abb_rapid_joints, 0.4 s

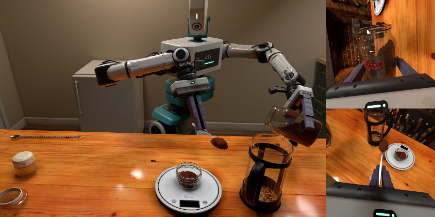R joints 120 87 -100 128 -109 85 59, 459 -416 125, 58 -20 -79, -32 -95 0, 10. L joints 100 -6 -117 43 -24 20 -124, 703 -195 113, 48 -76 -44, -37 28 -88, 96. Torso joints 359. Camera 900 -990 524, -67 61 -42, 67 74 0
T_ROB_R: MoveAbsJ [119.6,86.5,-99.5,128.1,-108.7,85.4,59.2], vmax, fine, tool0;
T_ROB_R: g_MoveTo 9.6;
T_ROB_L: MoveAbsJ [99.6,-5.5,-116.6,43.4,-24.1,20.0,-123.7], vmax, fine, tool0;
T_ROB_L: g_MoveTo 95.5;
Set_torso [359.2];

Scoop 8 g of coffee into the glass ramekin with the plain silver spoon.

T_ROB_R: MoveAbsJ [116.2,87.1,-100.3,125.5,-115.5,89.2,69.3], vmax, fine, tool0;
T_ROB_R: g_MoveTo 0.0;
T_ROB_L: MoveAbsJ [99.9,-5.4,-116.7,43.7,-24.1,19.9,-123.5], vmax, fine, tool0;
T_ROB_L: g_MoveTo 85.3;
